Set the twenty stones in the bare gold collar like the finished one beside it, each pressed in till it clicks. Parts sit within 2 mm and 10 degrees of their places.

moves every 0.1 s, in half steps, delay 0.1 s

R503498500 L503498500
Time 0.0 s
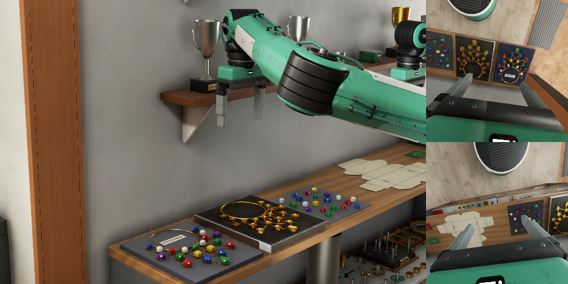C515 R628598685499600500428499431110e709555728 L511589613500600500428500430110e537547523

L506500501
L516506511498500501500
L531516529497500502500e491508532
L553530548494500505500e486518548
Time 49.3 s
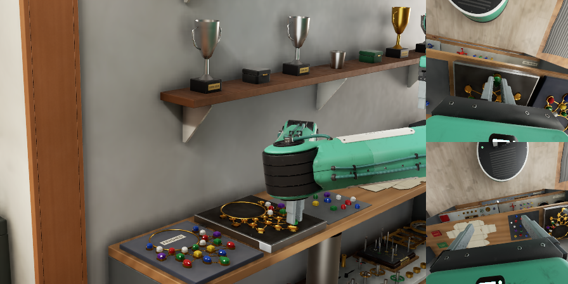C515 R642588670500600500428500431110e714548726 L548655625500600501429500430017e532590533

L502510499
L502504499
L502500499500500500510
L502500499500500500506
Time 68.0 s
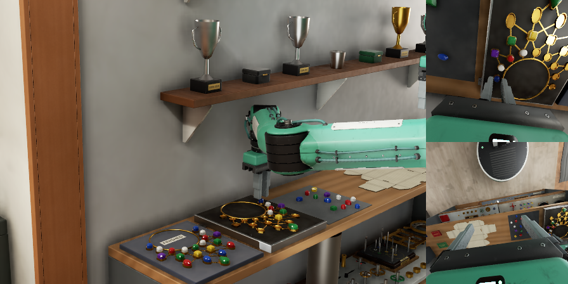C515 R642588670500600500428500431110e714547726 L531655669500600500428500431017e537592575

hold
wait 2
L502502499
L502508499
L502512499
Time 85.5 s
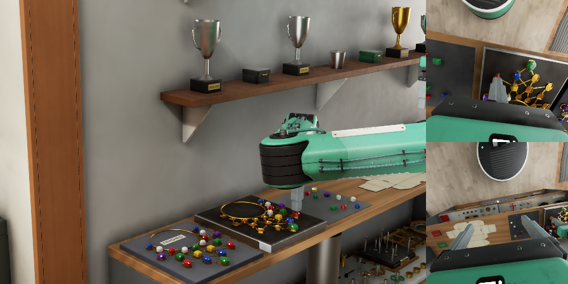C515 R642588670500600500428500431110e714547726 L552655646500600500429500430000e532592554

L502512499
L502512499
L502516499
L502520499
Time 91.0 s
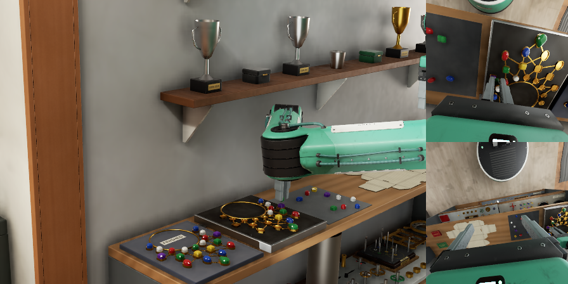C515 R642588670500600500428499431110e714547726 L542652655500600501428501431012e533591561

L458504447
L471502461
L484502479
L494500489
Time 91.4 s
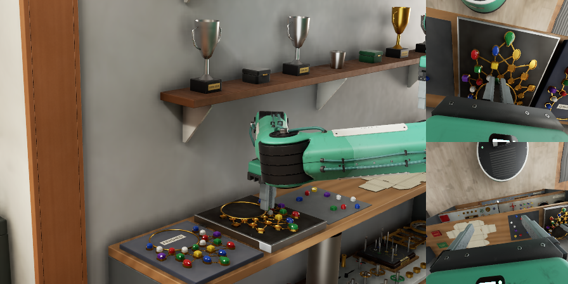C515 R642588670500600500428500431110e714547726 L532653643500600501428501431012e532590549

L500498497
hold
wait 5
L503498500
hold
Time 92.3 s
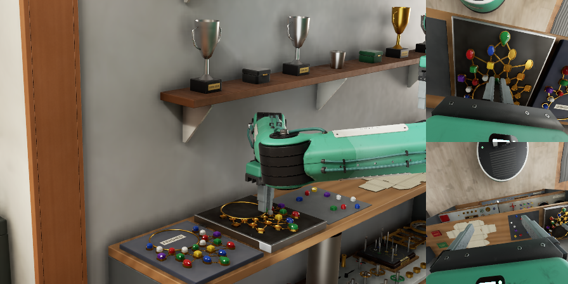C515 R642588670500600500428500431110e714547726 L531653642500600500428500431012e532590548

hold
hold
L502506499
L502516496
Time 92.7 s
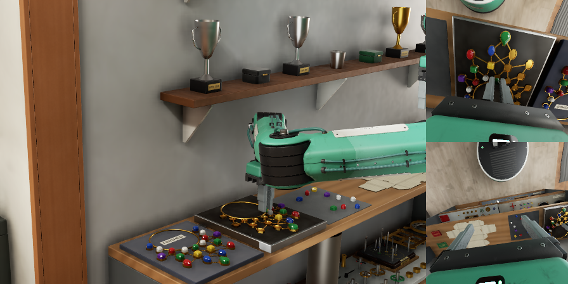C515 R642588670500600500428500431110e714547726 L532654642500600500428500431012e532590548

L500518497
L502512499
L503506500
L502502499500500500510
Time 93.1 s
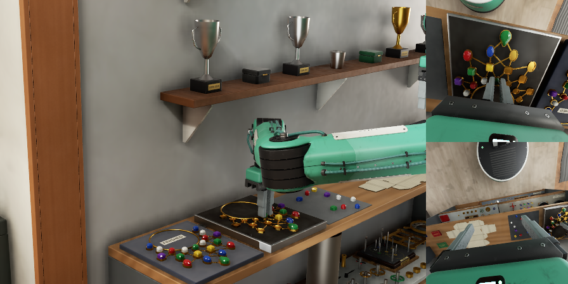C515 R642588670500600500428500431110e714547726 L531657642500600500428500431012e532591548

L502500499500500500506
hold
hold
hold
hold
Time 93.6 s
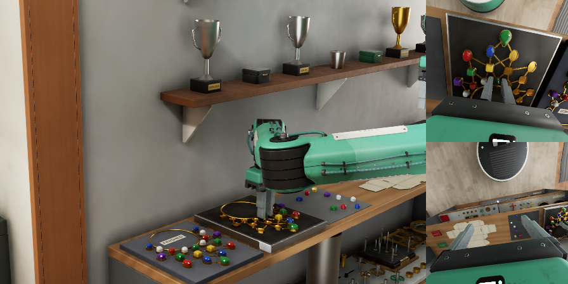C515 R642588670500600500428500431110e714548726 L531658642500600500428500431018e532592548

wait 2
L502494499
L502486499
L502480499
L502484499
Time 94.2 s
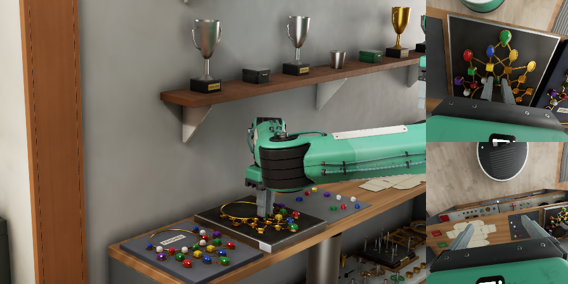C515 R642588670500600500428500431110e714547726 L531656642500600500428500431018e532591548

L502490499
hold
hold
L502498499500500500482
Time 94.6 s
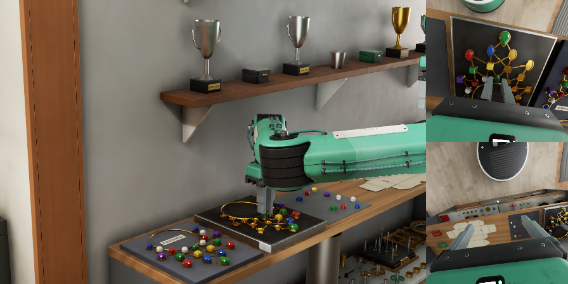C515 R642588670500600500428500431110e714547726 L532654642500600500428500431018e532590548

hold
hold
hold
L502500499
L502504499
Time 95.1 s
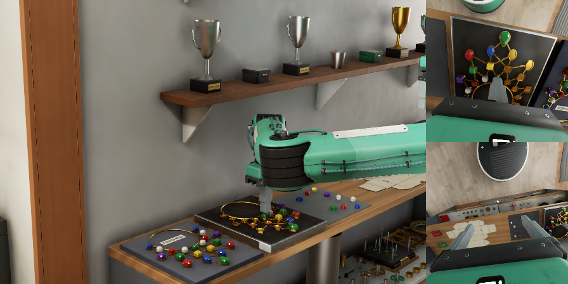C515 R642588670500600500428500431110e714547726 L532654642500600500428500431000e532590548

L502508499
L503512500
L503512500
L502516499
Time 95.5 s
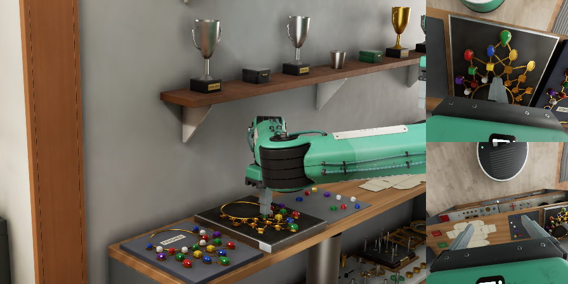C515 R642588670500600500428500431110e714547726 L531656642500600500428500431000e532591548

L502520499500500500500
hold
hold
L502508499
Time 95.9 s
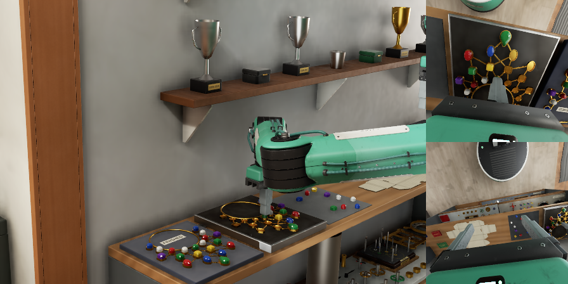C515 R642588670499600500428500431110e714548726 L532656642500600501428500431000e532591548

L502498499
L502490499e498488501
L506482501500498500522e499488508
L527480513501492502500e500496517
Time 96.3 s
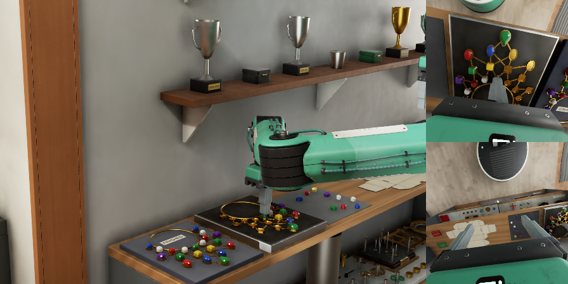C515 R642588670500600500428500431110e714548726 L531655642500600500428500430000e532590548

L552486526501484502500e503504530
L571494539500480500500e505504546
L585498547500480500500
L589498549500480500500
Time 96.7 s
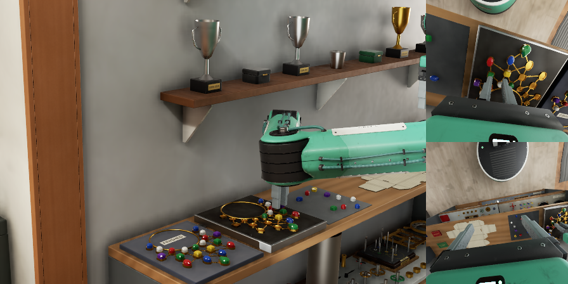C515 R642588670500600500428500431110e714547726 L544653649500600500437500422022e532590554

L587498547500480500500
L587498547500480500500
L589498549500480500500
L589498549500482500500e523506570
